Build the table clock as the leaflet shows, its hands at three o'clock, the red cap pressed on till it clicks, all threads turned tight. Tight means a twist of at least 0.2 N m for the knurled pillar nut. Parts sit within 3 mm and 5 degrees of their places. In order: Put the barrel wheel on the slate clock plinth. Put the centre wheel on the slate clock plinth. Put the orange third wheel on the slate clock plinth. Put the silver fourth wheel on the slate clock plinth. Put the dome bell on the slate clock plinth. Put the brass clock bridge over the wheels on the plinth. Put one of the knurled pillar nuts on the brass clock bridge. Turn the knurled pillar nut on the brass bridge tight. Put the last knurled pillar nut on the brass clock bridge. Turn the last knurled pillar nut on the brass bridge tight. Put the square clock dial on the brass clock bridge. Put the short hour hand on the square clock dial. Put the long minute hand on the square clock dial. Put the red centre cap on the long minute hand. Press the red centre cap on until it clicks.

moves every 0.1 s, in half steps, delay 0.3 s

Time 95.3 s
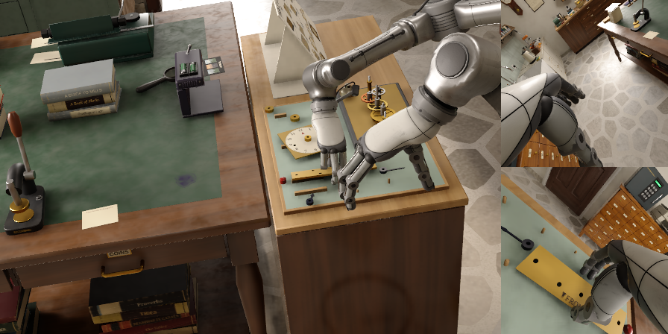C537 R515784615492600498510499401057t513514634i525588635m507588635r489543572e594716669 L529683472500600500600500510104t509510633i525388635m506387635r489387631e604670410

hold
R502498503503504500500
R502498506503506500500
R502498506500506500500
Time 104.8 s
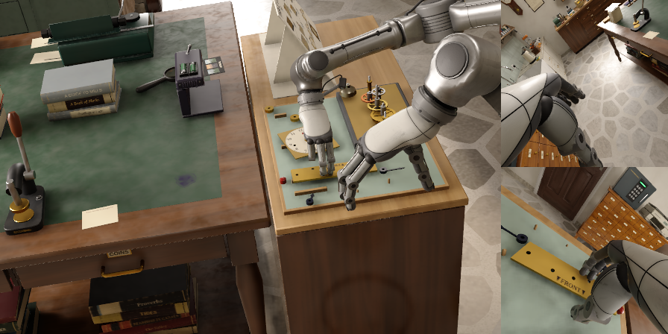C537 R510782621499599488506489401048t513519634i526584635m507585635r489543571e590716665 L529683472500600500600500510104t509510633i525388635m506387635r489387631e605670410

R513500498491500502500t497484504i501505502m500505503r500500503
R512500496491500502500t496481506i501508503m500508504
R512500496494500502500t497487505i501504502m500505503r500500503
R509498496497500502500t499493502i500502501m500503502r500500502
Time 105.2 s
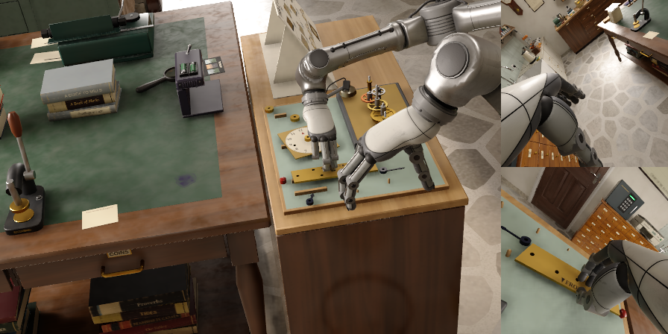C537 R512783621497598479506479402003t519547627i524568632m507566631r489544567e592719667 L529683472500600500600500510104t509510633i525388635m506387635r489387631e604670410

R505498494i500501500r500500501
R503498490t499496500m500503501
R502498489
R503498488
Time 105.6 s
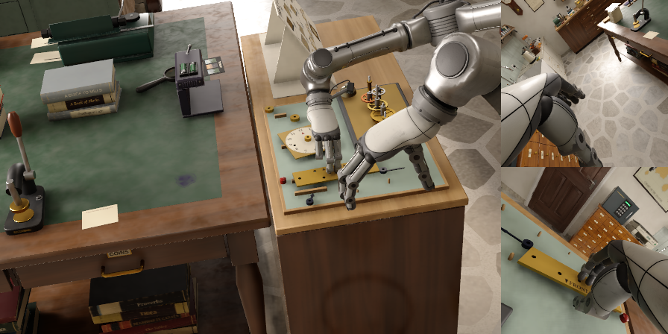C537 R514783620496597475507475403030t515528634i525575635m507575635r489543571e594720668 L529683472500600500600500510104t509510633i525388635m506387635r489387631e604670410

R503498488m500499499
R503498490
R504498492
Re492496496
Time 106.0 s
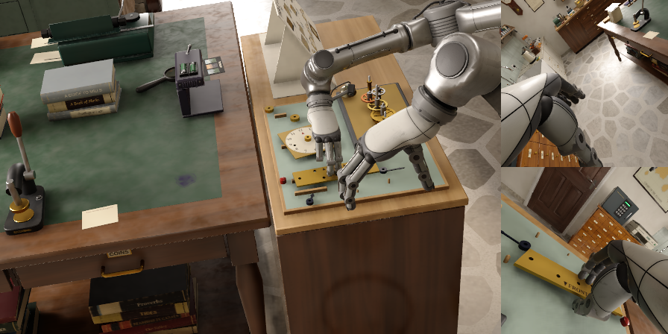C537 R514783617496597475507475403035t514525634i525576635m507577636r489543571e594720667 L529683472500600500600500510104t509510633i525388635m506387635r489387631e604670410

hold
hold
R504496499504498499500t500499500i500502500m500503500
R504496499510496500500t500498500
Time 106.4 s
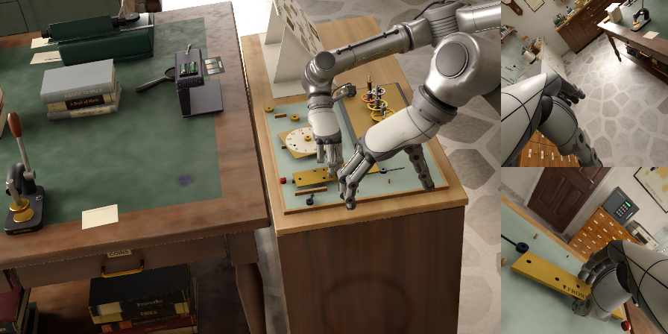C537 R514783616496597475507476403035t514524634i525576635m507576635r489543571e594719667 L529683472500600500600500510104t509510633i525388635m506387635r489387631e604670410

R505496496514494502500t499494500i500505500m500506500
R504496495517494503500t500498500i500502500m500502500
R505496494517494503500t499496500i500504500m500504500
R507498492517494503500t499495500i500506500m500506500
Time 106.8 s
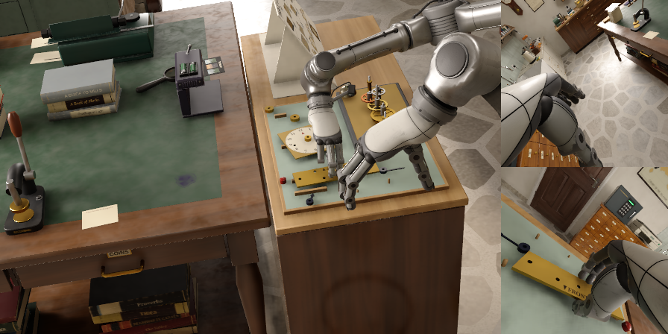C537 R515783616496598480509481402039t514523634i525578635m507578635r489543571e593718668 L529683472500600500600500510104t509510633i525388635m506387635r489387631e604670410

R508500494518494501500t499494500i500507500m500507500
R508500494520494503500
R505500494520494503500
R504500495517494503500
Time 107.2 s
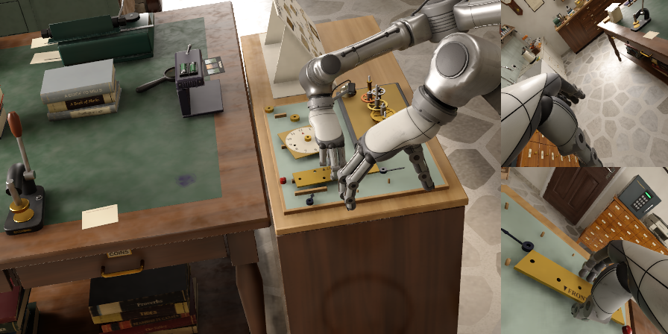C537 R516783615495600493514494401051t513517634i526584635m507585635r489543571e592716668 L529683472500600500600500510104t509510633i525388635m506387635r489387631e604670410

R505500496516496501500
R503500498514496502500
R503498498
R504500499503500500500
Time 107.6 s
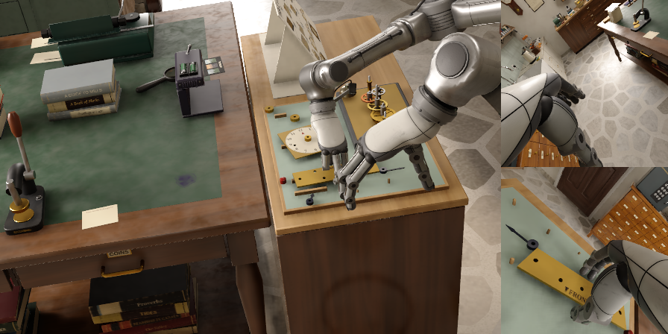C537 R516784615494600506518507402057t513515634i526588635m507588635r489543571e590714667 L529683472500600500600500510104t509510633i525388635m506387635r489387631e604670410

hold
hold
Rt501504500i500498500m500499500
Rt501507500i500495500m500496500
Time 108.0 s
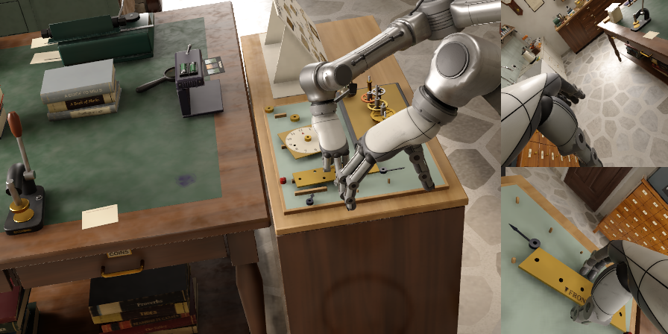C537 R516784615493599511519513403057t513515634i525587635m507588635r489543571e590713667 L529683472500600500600500510104t509510633i525388635m506387635r489387631e604670410

hold
Rt501504500m500496500
Rt501503500i500495500m500496500
Rt500499500m500496500
R501500502i500495500m500501500
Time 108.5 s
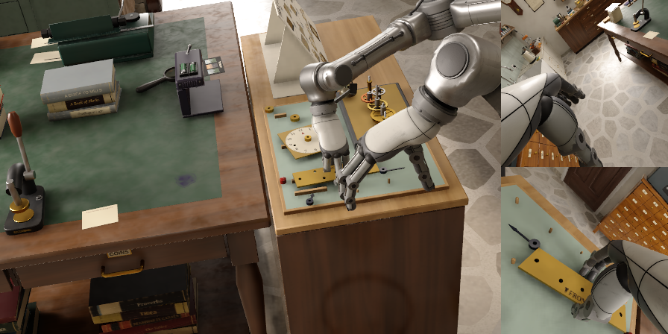C537 R516784615493599511519512403048t514520634i525585635m507584635r489543571e590713667 L529683472500600500600500510104t509510633i525388635m506387635r489387631e604670410

Rt500503500i500499500m500499500
Rt501511498i500495499m500495499r500500498
Rt501518497i499492499m500492498r500500497
Rt501518496i499490499m500491498r500500497
Rt501518497i499490499m500490498r500500497
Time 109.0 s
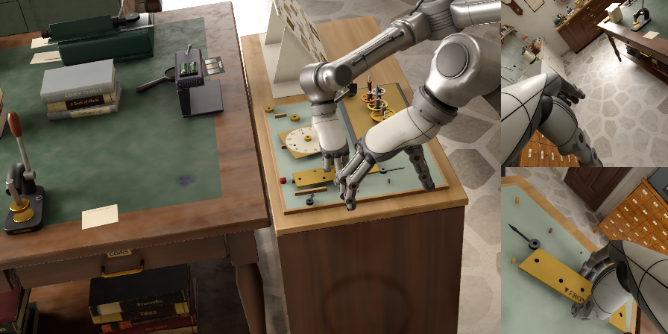C537 R516784615493599511519512403046t514521634i525583635m507583635r489543571e590713667 L529683472500600500600500510104t509510633i525388635m506387635r489387631e604670410

Rt501517496i499489498r500500497
Rt501517496r500500497
Rt501517496r500501497
Rt501518496r500501497
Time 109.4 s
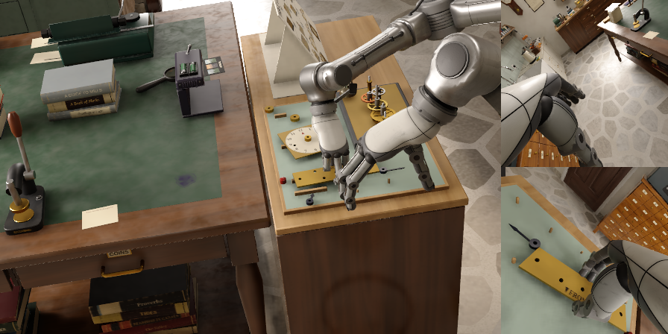C537 R516784615493599511519512403043t514523634i525582635m507582635r489544567e590713667 L529683472500600500600500510104t509510633i525388635m506387635r489387631e604670410

R501494502t501518496i499490499r500501497
R501488502t501518496r500501497
R501484502499500498500t501518496
R502484499495500496500t501515496i500491498m499491498r500501498
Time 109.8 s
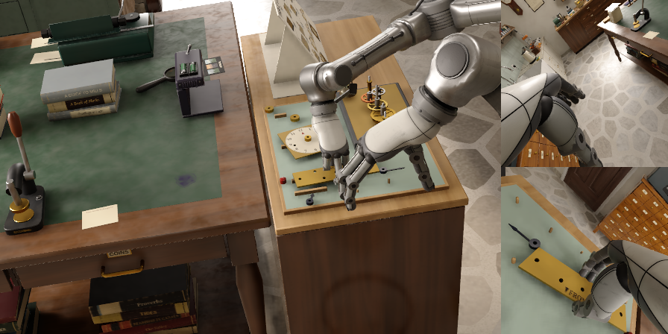C537 R516784615493599511519513403042t514523634i525582635m507582635r489545563e590713667 L529683472500600500600500510104t509510633i525388635m506387635r489387631e604670410

R502476499489500496500t500507499i500494499m500494499r500501499
R501470502485500494500t499505499
R501480502t497486505i501505502m500504503r500500502
Rt498488504i501504502m500503503r500497511
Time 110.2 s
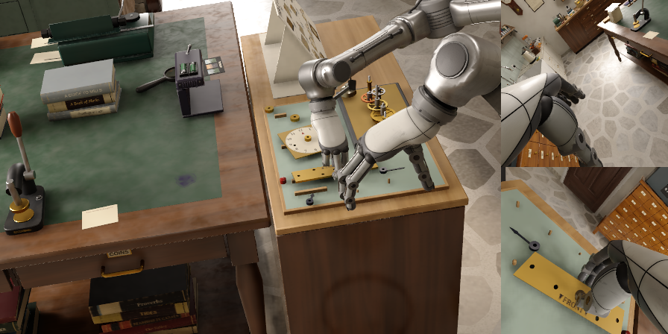C537 R516781615495599509519510402013t517541630i525571634m506571633r489546560e590712668 L529683472500600500600500510104t509510633i525388635m506387635r489387631e604670410

R502498499499500498500t499494503i501499501m500499502
Rt500503500m500495500
Rt501504500i500495500m500495500
Rt501504500i500496500m500495500
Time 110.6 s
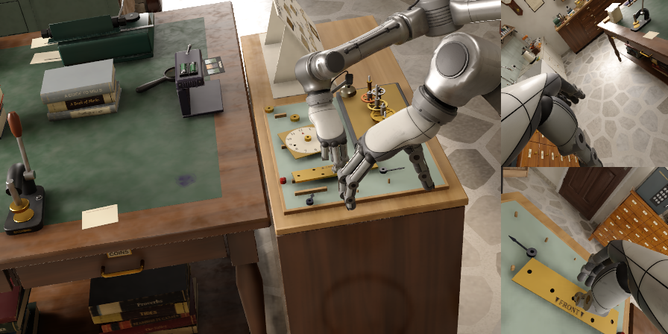C537 R516778615497600503519504402024t516532634i526573635m507572635r489544567e589712667 L529683472500600500600500510104t509510633i525388635m506387635r489387631e604670410

Ri500496500m500495500
Rt500503500i500495500m500495500
Rt500503500i500495500m500495500
Ri500495500m500495500
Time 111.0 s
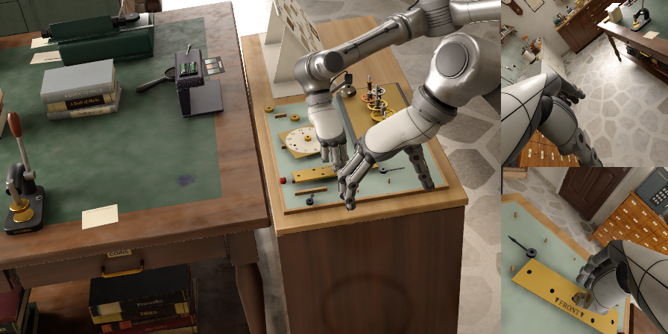C537 R516778615498600503519503402012t516537634i526566635m507565635r489543571e589712667 L529683472500600500600500510104t509510633i525388635m506387635r489387631e604670410

Rt500503501i500495500m500495500
Rt500503501i500495500m500495500
R501498502497500500500t499496500i500505500m500507500
R502500506491500502500t499491500i500510500m500512500
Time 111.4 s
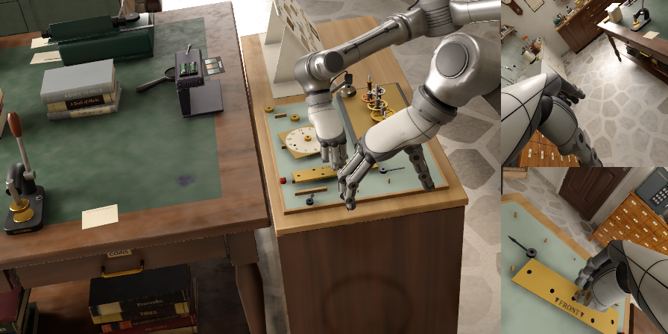C537 R516778615498600503519503402003t517540634i526560635m507559635r489543571e589712667 L529683472500600500600500510104t509510633i525388635m506387635r489387631e604670410

R502502509486500501500t498488499i500514500m500514500
R501502512483500500500t498488500i500513500m500512500
R501502512483500500500t498489500i500512500m500511500
R500500510486500501500t498489500i500511500m500511500
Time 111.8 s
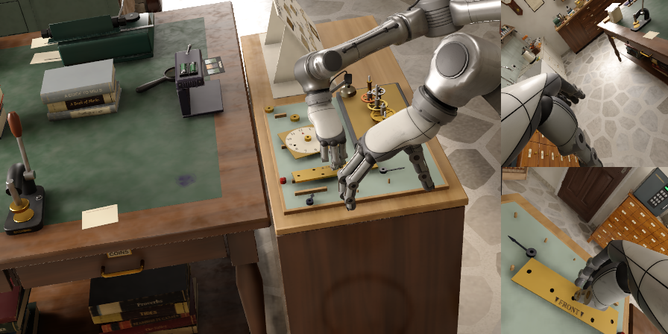C537 R516778616498600498519499402013t516536635i526565635m507566635r489543571e590713668 L529683472500600500600500510104t509510633i525388635m506387635r489387631e604670410

R500500507490500500500t500501500i500498500m500499500
Rt500501500i500498500m500499500
Rt500499500i500501500m500501500
Rt499493500i500508500m500508500
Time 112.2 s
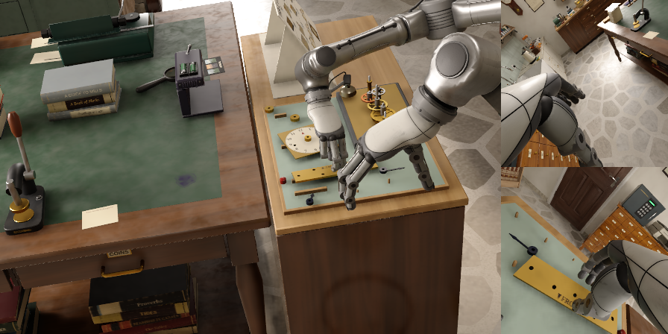C537 R516779618497599486520487403042t514522634i526580635m507580635r489543571e591715668 L529683472500600500600500510104t509510633i525388635m506387635r489387631e604670410

Rt498490500i500510500m500509500
hold
Rm500503500
hold
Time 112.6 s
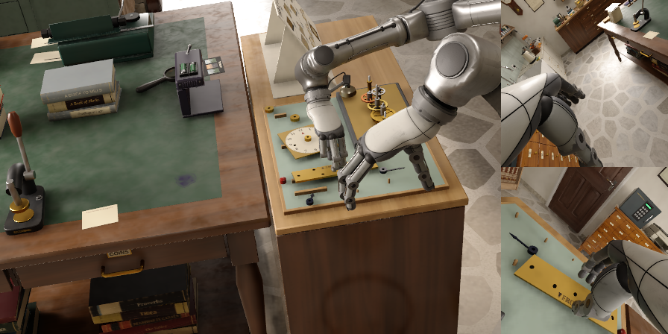C537 R516779618498599485520486403046t514520635i526582636m507582636r489543571e591715668 L529683472500600500600500510104t509510633i525388635m506387635r489387631e604670410

hold
hold
R503506500
R503518500
R503524498
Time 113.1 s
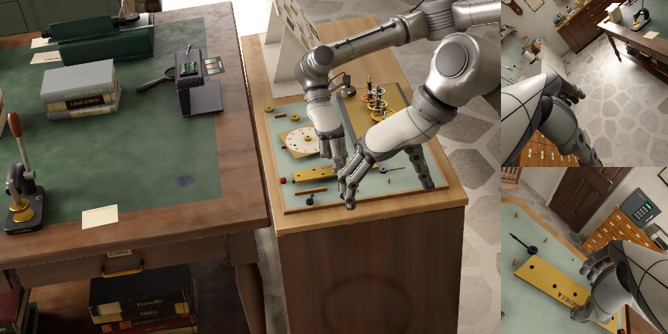C537 R516779618498599485520486403056t513514635i526587636m507587636r489543571e591715668 L529683472500600500600500510104t509510633i525388635m506387635r489387631e604670410

R502520499
R503512500
hold
hold
